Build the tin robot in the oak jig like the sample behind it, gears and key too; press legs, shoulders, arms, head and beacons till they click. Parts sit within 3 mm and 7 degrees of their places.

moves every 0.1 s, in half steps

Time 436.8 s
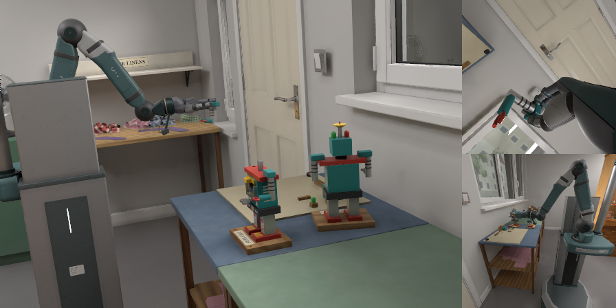C512 R479556718586489451550501587014t515531625i525562627m506559625e368486713

B540500500
B531500500
B522500500
B512500500
B503500497
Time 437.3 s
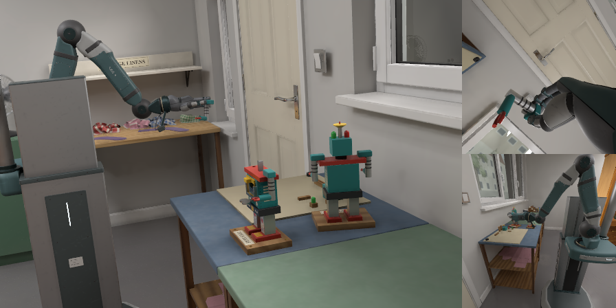C512 R474556733586489451550501587014t515531625i525562627m506559625e363486727

B499500488
B499500475
R500500500 B500500461
B500500450
B500500441
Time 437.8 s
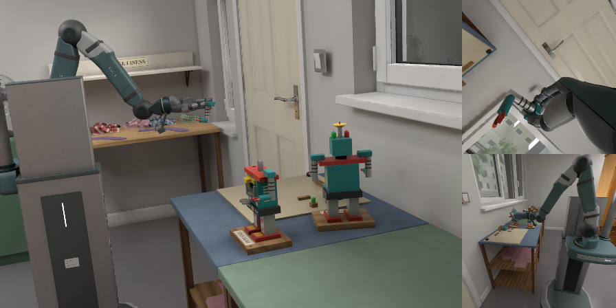C512 R476556718580489441559501581014t515531625i525562627m506559625e365486725

B500500433
R500498500 B500500428
R499500497 B500500425
R499500497 B500500425
R500500500500500500500 B500500426
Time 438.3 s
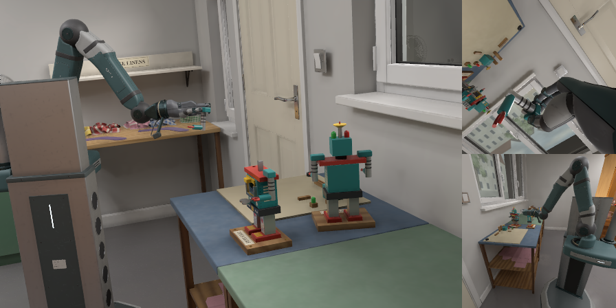C512 R474556681561489422579501562014t515531625i525562627m506559625e368486718

B500500430
B500500438
B500500446
B500500457
B500500468
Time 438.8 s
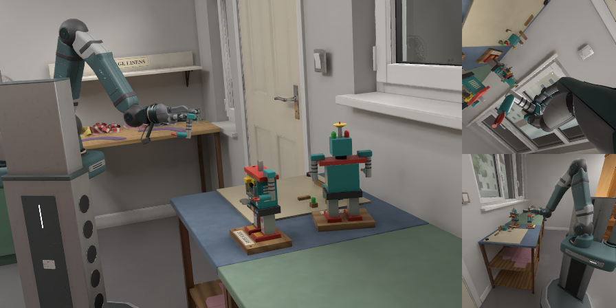C512 R464556653543489410590501543014t515531625i525562627m506559625e369486712

R500500502 B500500481
hold
hold
R522504482502502498500 B500500500
R544510463504502496500
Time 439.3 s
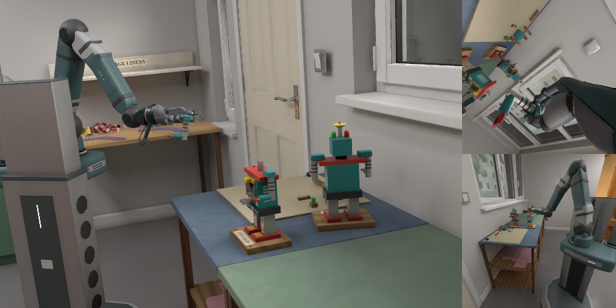C512 R464556647539489409592500539014t515531625i525562627m506559625e371487710

R561514449504502496500
R567514445504502494500t506513496i496486495m500499499
R569514443504502492500t506515495
R571516441504502492500t506516494i496485494m500498499
R573516441506502494500t505516495m500499500
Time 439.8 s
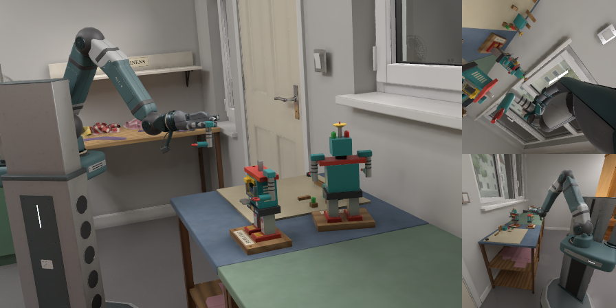C512 R482560632536490407593493537014t517531624i524562626m506558624e386496700

R573514441506502494500t504516495i497485495
R573514443504502494500
R571516443504500494500
R569514445506500492500
R563512449506500494500
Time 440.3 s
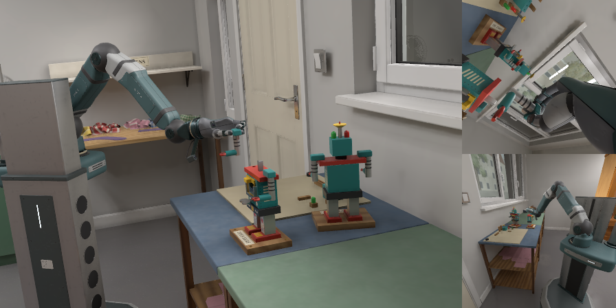C512 R501564615535493407592485535014t517532624i524562627m506558625e400509690

R550510461502500496500
R536506476502500496500
R520502490t502515495i497484494m501500500
R506500498t502513496i497485495m500501500
Rt502511497i498486495
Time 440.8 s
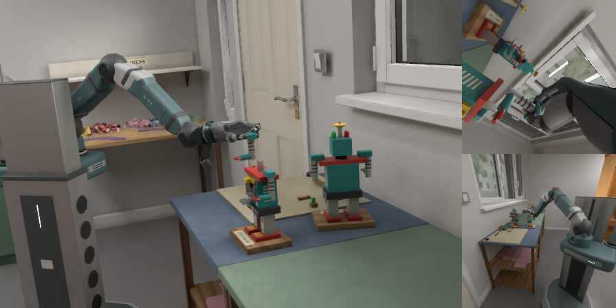C512 R509566609534494406592482535014t516532624i524562626m507558625e405517686

Rm500501500
R500496502
R502480510500498500500i497487496
R506466520
R515470544498494502500
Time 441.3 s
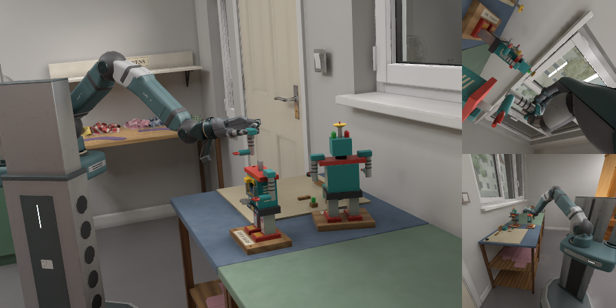C512 R510562611535493407592482536014t515531624i525562626m506559625e404515688

R521488564498490504500
R519496562498492504500
R513498544500494504500
R508498522500496502500
hold
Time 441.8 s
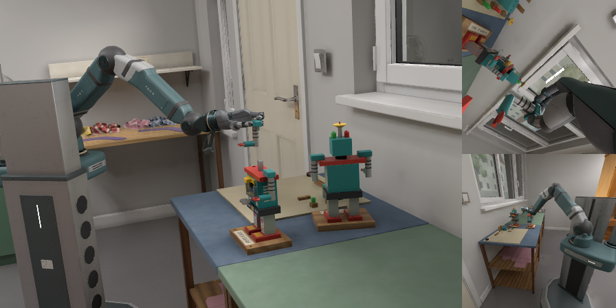C512 R514560624541494409590486542014t515531624i525562626m506559625e403511693

hold
hold
B499500500
B490500500
R500500500 B476500500
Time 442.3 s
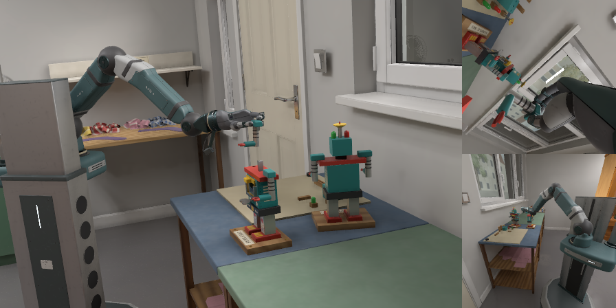C512 R514560623542493409590486542014t515531624i525562626m506559625e403511692

B465500501
B463500501
B472500501
hold
hold
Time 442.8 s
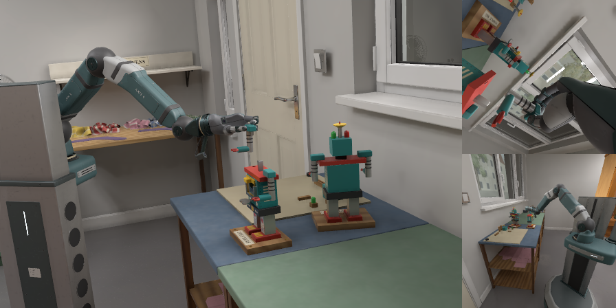C512 R509560608542494409589485542014t515531624i525562626m506559625e398511678

R500504506 B500500500
R496528502502500498500
R494552502504500498500
R498558508
R498556506502500500500
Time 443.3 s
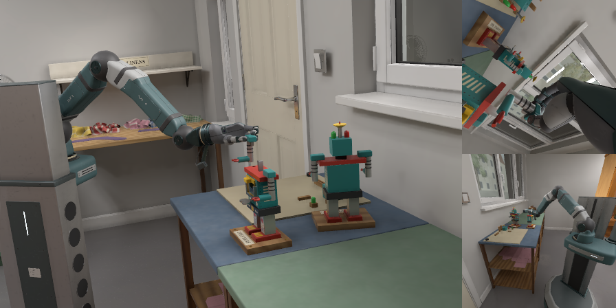C512 R509569610542495410589484543014t515531624i525562626m506559625e401515676

R498552500
R500548498
R502540496
R502530490
R502516492
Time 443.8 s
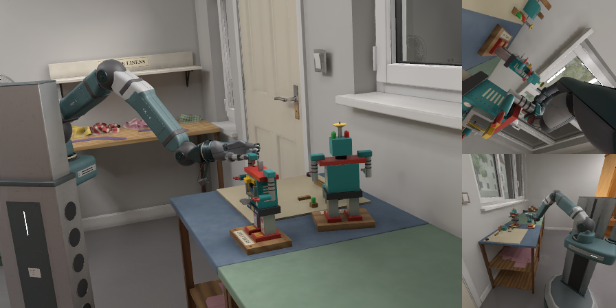C512 R509581609542495409589484542014t515531624i525562626m506559625e405522674

hold
hold
hold
hold
R500502502500500498500
R500504502500500496500
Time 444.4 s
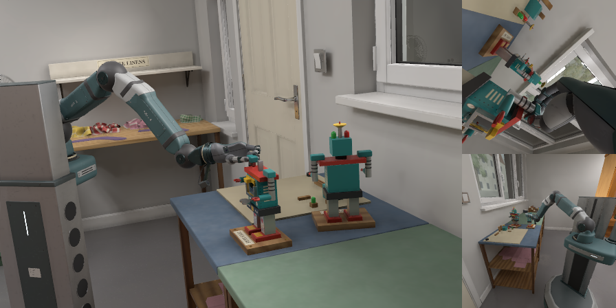C512 R509582609542495409589483542014t515531624i525562626m506559625e406523673

R500506502
R500506502
R500504500
hold
hold
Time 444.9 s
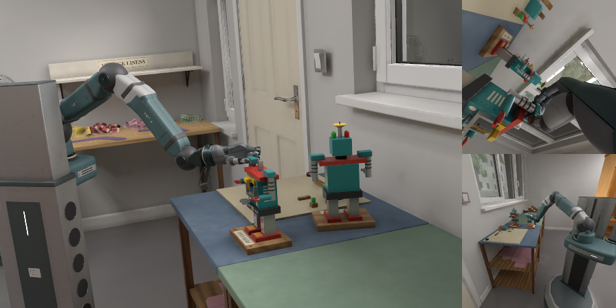C512 R509583609542495409589482542014t515531624i525562626m506559625e406524673

hold
R500506500
R500510500498500500500
R500508500
hold
hold
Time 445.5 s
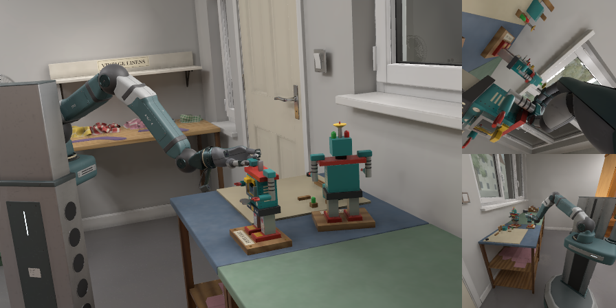C512 R509585609542494409589483542014t515531624i525562626m506559625e407525673

Rt502508498i498491497
Rt501503499i499497499
Rt500499500i500501500m500501500
Rt500497500i500503500m500504500
Rt500495500i500505500m500506500
Rt500490500i500511499m500511501
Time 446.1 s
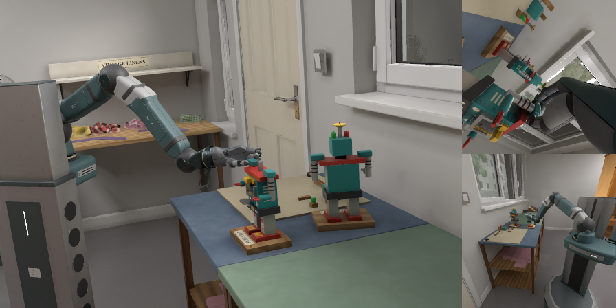C512 R509585609542494409589483542021t515528624i525565626m507562624e407525673

Rt500493500i499508499
Rt500497500i499504499
hold
Ri500499500
R500496500i500499500
R500480500
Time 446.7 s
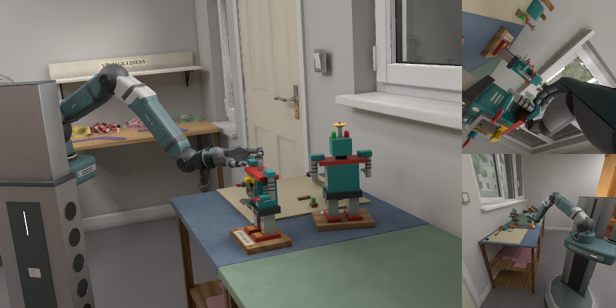C512 R509584609542494409589483542034t515522624i524572625m507571625e407525673

R500464502
R500460502
R500466500
R500480498
hold
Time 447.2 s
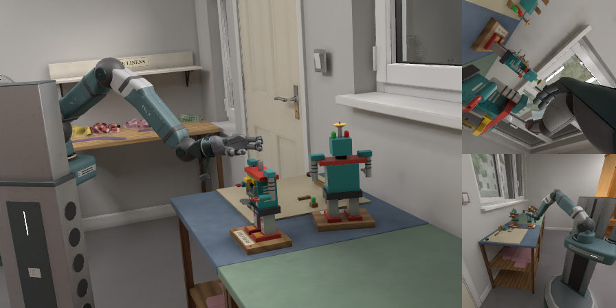C512 R509576609542494409589483542034t515522624i524571625m507571625e404520675

hold
hold
R498498500512498500500t500497500i500503500m500504500
R496498500524498502500
R496496498532498502500m500503500
